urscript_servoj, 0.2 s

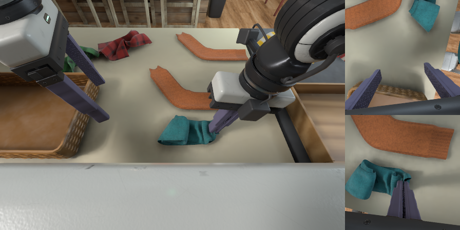R joints 116 45 -104 137 -74 72 -91, 292 -113 813, 0 15 -99, -1 -99 -15, 2. L joints 103 53 -75 126 114 -98 8, 326 163 900, 0 -14 -99, -94 -33 5, 100. Torso joints 193. Base. Head 0 60. Camera 137 0 1145, 50 0 -87, 0 -100 0
servoj([2.0261, 0.7830, -1.8177, 2.3865, -1.2905, 1.2521, -1.5945]) # right
rq_move(251) # right
servoj([1.8042, 0.9197, -1.3056, 2.2026, 1.9939, -1.7029, 0.1360]) # left
rq_move(56) # left
set_torso([0.193])
set_base([0.000, 0.000, 0.0000])
set_head([-0.0001, 1.0460])

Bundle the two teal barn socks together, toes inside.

servoj([2.0800, 0.7192, -1.7984, 2.3468, -1.2127, 1.2766, -1.5822]) # right
rq_move(255) # right
servoj([1.8061, 0.9195, -1.3044, 2.2010, 1.9961, -1.7045, 0.1357]) # left
set_torso([0.192])
set_base([0.000, 0.000, 0.0001])
